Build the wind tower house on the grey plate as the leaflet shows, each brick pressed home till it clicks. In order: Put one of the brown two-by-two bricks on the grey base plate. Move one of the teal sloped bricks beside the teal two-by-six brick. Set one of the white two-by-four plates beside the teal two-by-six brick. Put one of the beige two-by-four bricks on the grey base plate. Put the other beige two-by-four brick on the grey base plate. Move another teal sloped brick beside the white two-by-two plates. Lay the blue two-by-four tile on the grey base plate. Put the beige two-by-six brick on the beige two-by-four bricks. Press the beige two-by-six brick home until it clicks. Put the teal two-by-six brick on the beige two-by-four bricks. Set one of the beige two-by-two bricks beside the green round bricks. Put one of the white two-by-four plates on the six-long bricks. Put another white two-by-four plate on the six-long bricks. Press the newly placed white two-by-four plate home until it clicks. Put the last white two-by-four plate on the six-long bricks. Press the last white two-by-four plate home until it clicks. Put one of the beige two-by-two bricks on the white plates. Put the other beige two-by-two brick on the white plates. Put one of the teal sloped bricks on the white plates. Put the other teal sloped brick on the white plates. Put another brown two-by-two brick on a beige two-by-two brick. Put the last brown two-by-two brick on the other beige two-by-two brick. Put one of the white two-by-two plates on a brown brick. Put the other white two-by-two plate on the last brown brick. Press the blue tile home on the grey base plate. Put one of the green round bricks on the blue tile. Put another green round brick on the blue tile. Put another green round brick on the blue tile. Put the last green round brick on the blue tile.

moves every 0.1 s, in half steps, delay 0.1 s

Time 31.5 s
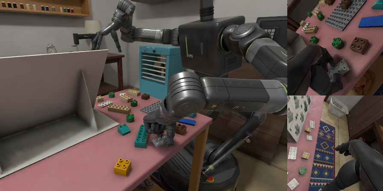C521 R458519458500600500409500458096t515488623i521606624m504606625r487607622l472604602e476501539 L517577356500600500542500409009t518471607i518438608m506455563r489457556l478458551e598534339

Lt500504500i499492501m500500502r500501501l500501501
Lt499503500m500501506r501503503
Lt500501499i499493500r500502506l501502505
Li499496500m500500506r500501504l501501504
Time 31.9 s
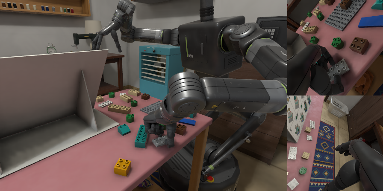C521 R458519458500600500409500458096t515488623i521606624m504606625r487607622l472604602e476501539 L517577356500600500542500409016t517475607i517432608m506456567r490460558l478459552e598534339

Lt500499500i500501500m500500506r500500503l501502504
Li500503500r500500502l500500504
L499502497r500500502
L499490497m500500501r500500502
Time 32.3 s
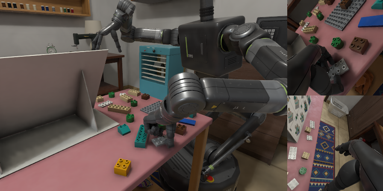C521 R458519458500600500409500458096t515488623i521606624m504606625r487607622l472604602e476501539 L517577356500600500542499409015t517474607i517432608m506456573r490460563l478461558e598534339

L499478497r500500502l501500501
L497470496r500500502
L497472496r500500502
L497482496
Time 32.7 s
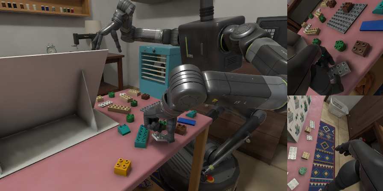C521 R458519458500600500409500458096t515488623i521606624m504606625r487607622l472604602e476501539 L517572356500600500542499409015t517474607i517432608m506456574r490460565l479461559e598533339

hold
hold
hold
L499494497
L499484497
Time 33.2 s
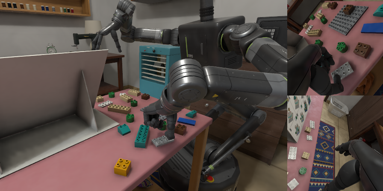C521 R458519458500600500409500458096t515488623i521606624m504606625r487607622l472604602e476501539 L517571356500600500542499409014t517474607i517432608m506456574r490460566l479461559e598532339

L499478497
L498480495
L498488495
hold
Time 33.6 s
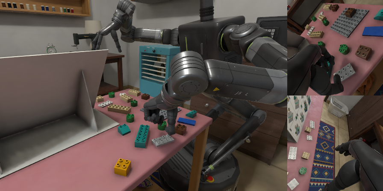C521 R458519458500600500409500458096t515488623i521606624m504606625r487607622l472604602e476501539 L517566356500600500542499409014t517474607i517432608m506456574r490460566l479461559e598531338

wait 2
Lt500501501i500499502m500500501
Lt501506509i500492511m499499512
Lt500519517i500477517m498486535
Lt499530515i504468513m499463546
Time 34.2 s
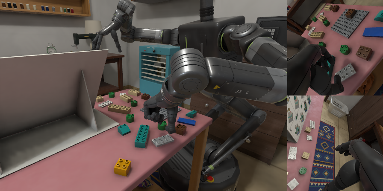C521 R458519458500600500409500458096t515488623i521606624m504606625r487607622l472604602e476501539 L517565355500600500542499409017t518475609i517429612m506457577r490460566l479461559e598530338

Lt500531507i505476505m501443537
Lt499519500i506489499m502458517
Lt498509499i504495499m502473502
Lm500488499
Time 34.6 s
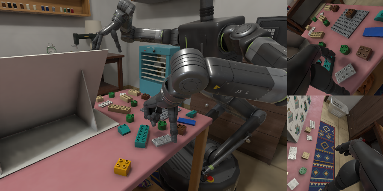C521 R458519458500600500409500458096t515488623i521606624m504606625r487607622l472604602e476501539 L517565356500600500542499409093t517510624i522397625m506405627r490460566l479461559e598530338

Lm500493499
hold
L497492501500496500500
L495474506500488500500
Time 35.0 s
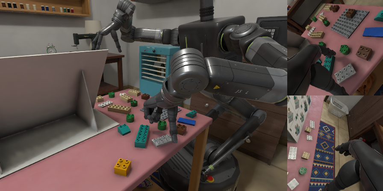C521 R458519458500600500409500458096t515488623i521606624m504606625r487607622l472604602e476501539 L517565356500600500542499409096t515512623i524396625m506394625r490460566l479461559e598530338

L489468519500472500500t500491502i500505501m500505500
L483480536500450500500i500510501m500511500
L479492550500432500500m500511500e536478493
L476496555501424503500m500505500
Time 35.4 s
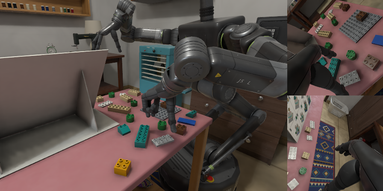C521 R458519458500600500409500458096t515488623i521606624m504606625r487607622l472604602e476501539 L515560360501600499559499419090t515506624i524402627m506399625r490460566l479461559e600529337

L476496557501424503500i500500499m500503500
L476498557502424501500t500501500
L476496557500422500500t500501500m500502500
L476496557500422500500t500504499m500501500
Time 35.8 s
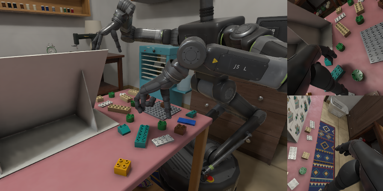C521 R458519458500600500409500458096t515488623i521606624m504606625r487607622l472604602e476501539 L510559372501600499592499460081t515502626i524406626m506406625r490460566l479461559e604527337

L474496556501422503500t500498499
L473496554501422503500t500498499
L473496554501422503500t500497500m500499500
L474496556500422500500t500498501i500502500m500501500
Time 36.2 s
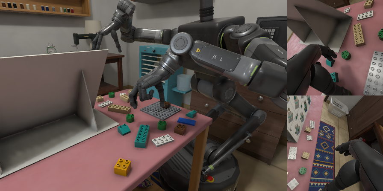C521 R458519458500600500409500458096t515488623i521606624m504606625r487607622l472604602e476501539 L506558382501600499600499506082t515503625i524406626m506407625r490460566l479461559e591532339

L477496553500426500500t500491501i500505500m500505500r500499498l500500498e356516558
L480496548500434500500t500499500i500499500m500501500r500499500l500500501e369486554
L480498543501440498500t500493500i500502500m500503500r500500499l500500499e380432539
L479498545501440498500t500504499i500497500m500497500r500500501l500500501e380374534
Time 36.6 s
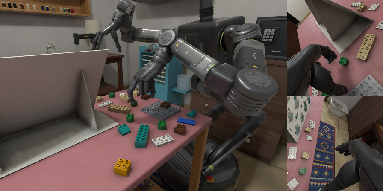C521 R458519458500600500409500458096t515488623i521606624m504606625r487607622l472604602e476501539 L501556395499600500581500559072t515497625i524409626m506410625r490459565l479461558e567536348

L479498545499436497500t500503499m500497500e381344546
L482498538498440499500r500500501e400368559
L486498529500452500500e423406561
L490500517500470500500e450446545
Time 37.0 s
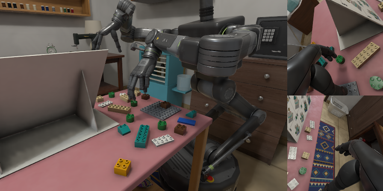C521 R458519458500600500409500458096t515488623i521606624m504606625r487607622l472604602e476501539 L497555404500600499549501587078t515500624i524406626m506407625r490459566l478461559e547511355

L495502506501486498500e471474529
hold
hold
hold
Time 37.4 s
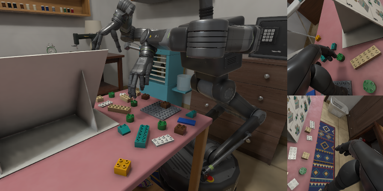C521 R458519458500600500409499458096t515488623i521606624m504606625r487607622l472604602e476501539 L496554407500600499537501593079t515500624i524406626m506406625r490460566l478461559e542505359

B500499501
B500490510
B500476524
L496502503500500500500 B501462537
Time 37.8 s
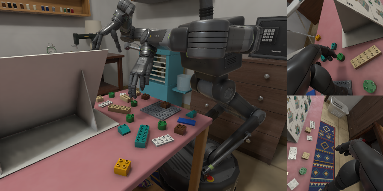C521 R458519457499600500410500457096t515488623i521606624m504606625r487607622l472604602e475501539 L497554407500600500536500593079t515500624i524406626m506406625r490460566l478461559e543505360

B501454544
L496504500 B501453544
B501459539
B501471529
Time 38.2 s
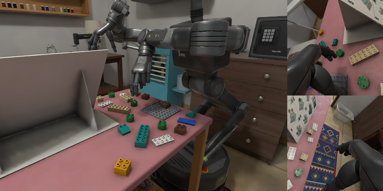C521 R452520459500600499416500446096t515488623i521606624m504606625r487607622l472604602e459501541 L496554413500600499524501597079t515500624i524406626m506406625r490460566l478461559e549505371

B501486514
B502491508
B504482516
B505467531
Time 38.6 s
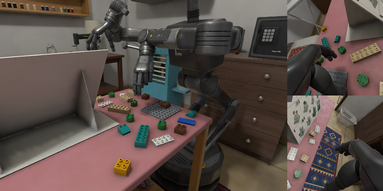C521 R451519456499600500419499441096t515488623i521606624m504606625r487607622l472604602e451502540 L498554414500600500518500598079t515500624i524406626m506406625r490460566l478461559e552505377

B506456540
B505453544
B504457541
B502468532
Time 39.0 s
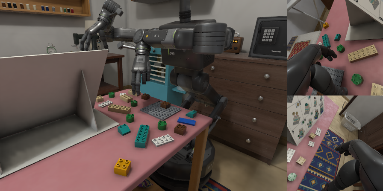C521 R445519455499600500425499434096t515488623i521606624m504606625r487607622l472604602e435502539 L496554417500600500509500600079t515500624i524406626m506406625r490460566l478461559e551505387

B501483518
B499491510
B497484516
B497469530
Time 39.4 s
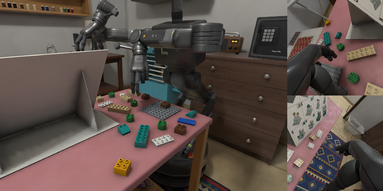C521 R440519453500600500431500428096t515488623i521606624m504606625r487607622l472604602e427502536 L494555419500600500500500600079t515500624i524406626m506406625r490460566l478461559e553505393

B497457541
B496452545
B496455542
B498464535
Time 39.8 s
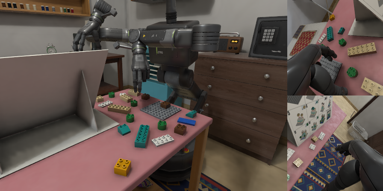C521 R437520453500600499439500421096t515488623i521606624m504606625r487607622l472604602e414502534 L494554425500600500489501599079t515500624i524406626m506406625r490460566l478461559e555505405

B501479523
B502490512
B500486514
B497472526
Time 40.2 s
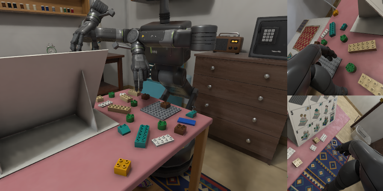C521 R436519451500600500445500417096t515488623i521606624m504606625r487607622l472604602e407502532 L495555428500600500482500598079t515500624i524406626m506406625r490460566l478461559e556505414

B495459537
B493452542
B492452541
B492460535
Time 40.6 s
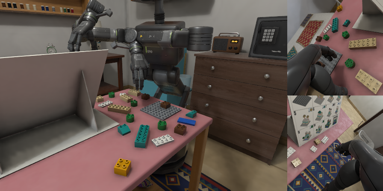C521 R432519451500600500454500411096t515488623i521606624m504606625r487607622l472604602e394502530 L493555434500600500472500596079t515500624i524406626m506406625r490460566l478461559e554505426

B494472525
B497488512
B499491508
B499480518
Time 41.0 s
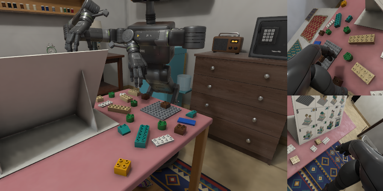C521 R429519452500600499461499408096t515488623i521606624m504606625r487607622l472604602e386502526 L492554440500600500464500593079t515500624i524406626m506406625r490460566l478461559e555505436

B500465532
B501453541
B501450542
B501453540
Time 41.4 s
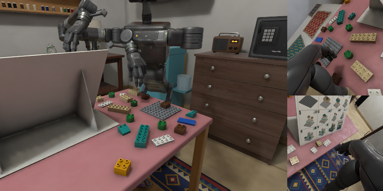C521 R426519450500600499469499405096t515488623i521606624m504606625r487607622l472604602e376502522 L490554443500600500456500590079t515500624i524406626m506406625r490460566l478461559e551505445

B501463533
B501478521
B502491510
B505488512
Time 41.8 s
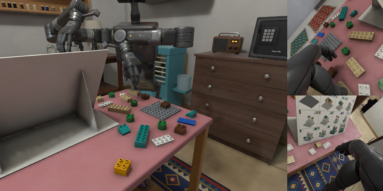C521 R422519446500600500479500402096t515488623i521606624m504606625r487607622l472604602e365502512 L485554446501600500448500585079t515500624i524406626m506406625r490460566l478461559e548505454

B511475524
B519462537
B524454542
B523454542
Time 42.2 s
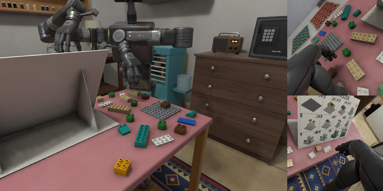C521 R420520439500600500486500401096t515488623i521606624m504606625r487607622l472604602e359502501 L484555443500600500442500581079t515500624i524406626m506406625r490460566l478461559e545505456

B518462537
B511476526
B504490511
hold
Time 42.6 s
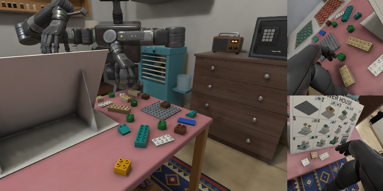C521 R416520427501600500497500400096t515488623i521606624m504606625r487607622l472604602e350501481 L478555438501600500433500574079t515500624i524406626m506406625r490460566l478461559e541505458

hold
hold
hold
hold
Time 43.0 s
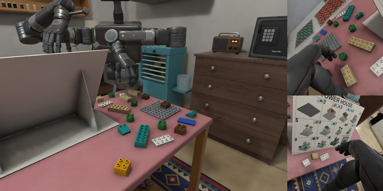C521 R417519427500600500497500400096t515488623i521606624m504606625r487607622l472604602e350501481 L480554438500600500433500574079t515500624i524406626m506406625r490460566l478461559e540505458

hold
hold
R502502502 L502504502
R502518500e502516492 L502516500e500512494
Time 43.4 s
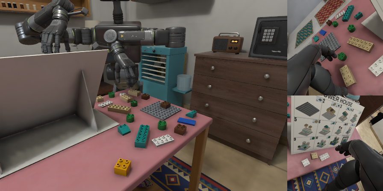C521 R416520427500600500497500400096t515488623i521606624m504606625r487607622l472604602e349501481 L479555438500600500433500574079t515500624i524406626m506406625r490460566l478461559e540505458

R502538498502500500500e502540484 L500536500502500500500e500528486
R500552498e501556476 L502552500e500538480
R502548500e501558474 L500548500e499534476
R502532504e501546478 L502532502e500524480
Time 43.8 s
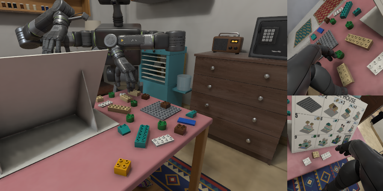C521 R416526426500600501497501400096t515488623i521606624m504606625r487607622l472604602e349509479 L479561438500600501433499574079t515500624i524406626m506406625r490460566l478461559e540510456

R502508508498500500500e502522486 L500510504498500500500e498504490
R502494508 L500496506
L502498504498500500500
L502504502
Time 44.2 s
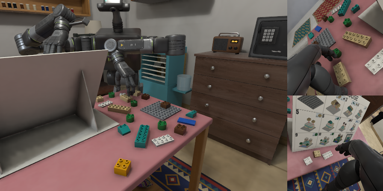C521 R416529427500600500497500400096t515488623i521606624m504606625r487607622l472604602e349515476 L479564438500600500433500574079t515500624i524406626m506406625r490460566l478461559e539513453

hold
hold
L506494502e506484502
L512488504500500502500e512474506
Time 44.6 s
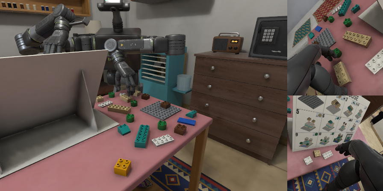C521 R416530427500600500497500400096t515488623i521606624m504606625r487607622l472604602e349515476 L479565438500600500433500574079t515500624i524406626m506406625r490460566l478461559e540513453

L512500504e512478506
L508514504e506488504
L504516502e502494502
R500502502
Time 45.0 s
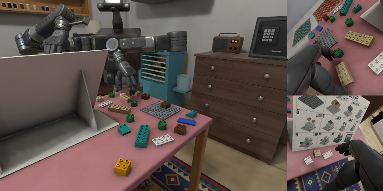C521 R416530427500600500497500400096t515488623i521606624m504606625r487607622l472604602e349515476 L481564438500600500433500574079t515500624i524406626m506406625r490460566l478461559e541509454

hold
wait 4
L500500506
hold
hold
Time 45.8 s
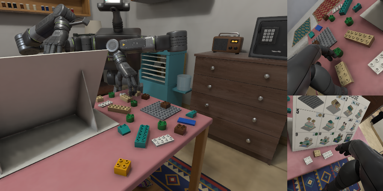C521 R416530427500600500497500400096t515488623i521606624m504606625r487607622l472604602e349515476 L481565438500600500433500574079t515500624i524406626m506406625r490460566l478461559e541509454

hold
L502518500e496490500
L502534498e494486500
L502538498e492486500
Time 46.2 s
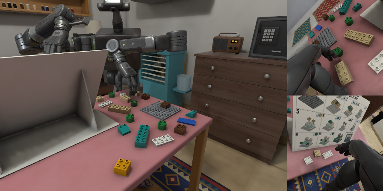C521 R416530427500600500497500400096t515488623i521606624m504606625r487607622l472604602e349515476 L481565439500600500433500574079t515500624i524406626m506406625r490460566l478461559e541509454

L502530500e492490500
L502520502
hold
hold
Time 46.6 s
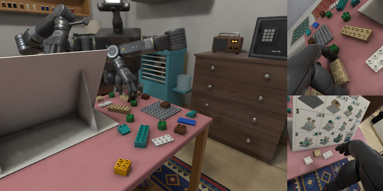C521 R416530427500600500497500400096t515488623i521606624m504606625r487607622l472604602e349515476 L481572438500600500433500574079t515500624i524406626m506406625r490460566l478461559e540507454

Lt500496500i500501500m500503500
Lt500494500i500504500m500505500
Lt500494500
Lt500494500i500504500m500505500
Lt500495500i500504500m500505500
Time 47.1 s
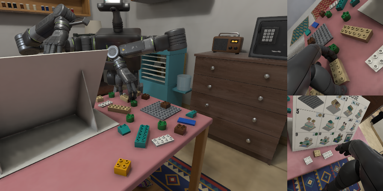C521 R416530427500600500497500400096t515488623i521606624m504606625r487607622l472604602e349515476 L481572438500600500433500574072t515496624i523409626m506410625r490460566l478461559e540507454

Lt500495500m500505500
Lt500495500i500504500m500505500
Lt499500500i500504500m500500499
Li500504500
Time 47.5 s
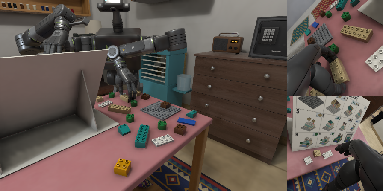C521 R416530427500600500497500400096t515488623i521606624m504606625r487607622l472604602e349515476 L481572438500600500433500574062t515491624i523414626m506415626r490460566l478461559e540507454

Lt500494500i500501500m500503500
Lt502478498i500507500m500510499r500500498l500500498
Lt503464493i499514499m500517497r500500497l501500497
Lt503462491i499518498m500519496
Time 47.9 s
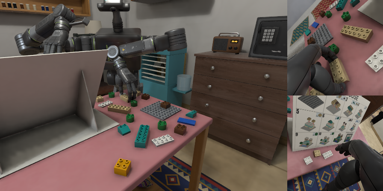C521 R416530427500600500497500400096t515488623i521606624m504606625r487607622l472604602e349515476 L481572438500600500433500574059t515489624i524415626m506415625r490460565l478461558e540507454

Lt503462490i498520497m499521495r500500497l501499497
Lr500500497
Ll500500498
Lr500500497l500500498
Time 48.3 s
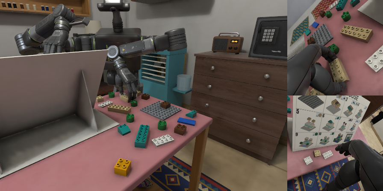C521 R416530427500600500497500400096t515488623i521606624m504606625r487607622l472604602e349515476 L481572438500600500433500574057t515488624i523415625m506416625r490460561l479460555e540507454

hold
L502488500r500499497l500499498e500478504
L506464500500506500500e510458510
L522450491498524500500
L544456481500550500500r500499498l500499499
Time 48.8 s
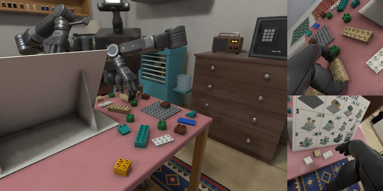C521 R416530427500600500497500400096t515488623i521606624m504606625r487607622l472604602e349515476 L481569438500600500434500575057t516488624i523415625m506416625r490459558l479459552e541503455

L561470470500568500500
L567488468500576500500e630500575
L567500468500580500500r499499499e626512587
L567502466500582500500e622524597
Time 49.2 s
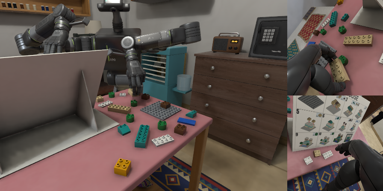C521 R416530427500600500497500400096t515488623i521606624m504606625r487607622l472604602e349515476 L492563433500600501471499596057t516488624i523415625m506416625r490458556l478458551e562500465

L565502468498580502500e602526598
L563504468498576502500
L561504468500572500500
L557504473500568500500
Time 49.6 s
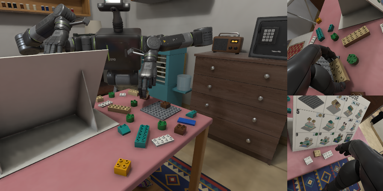C521 R417530427500600500497500400096t515488623i521606624m504606625r487607622l472604602e349515476 L505563426500600500526500597057t516488624i523415625m506416625r490458556l478458551e583505484

L553506475500564502500
L541518479498550502500
L528534485498534500500
L512530494498518500500
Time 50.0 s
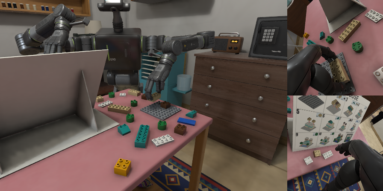C521 R417530427500600500497500400096t515488623i521606624m504606625r487607622l472604602e349515476 L516564420500600501564500577057t516488624i523415625m506416625r490458556l478458551e588509492

Lt502463490r500499500
hold
hold
hold
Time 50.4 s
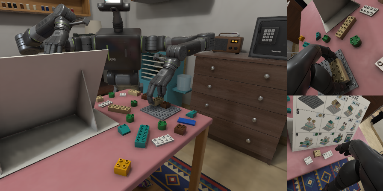C521 R417530427500600500497500400096t515488623i521606624m504606625r487607622l472604602e349515476 L517568419499600500570500572057t515488624i523416625m506416625r490457556l478458551e589511492

hold
hold
L498502502
hold
hold
L498500502
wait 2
L504506498500502498500
L508512494498504496500
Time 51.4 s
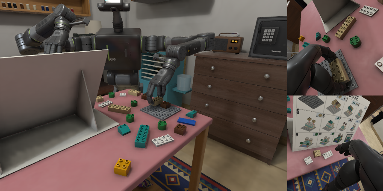C521 R417530427500600500497500400096t515488623i521606624m504606625r487607622l472604602e349515476 L517568419500600500570500572057t515488624i523416625m506416625r490457556l478458551e589511492

L508516494498504498500t501462491
L502516498
hold
hold
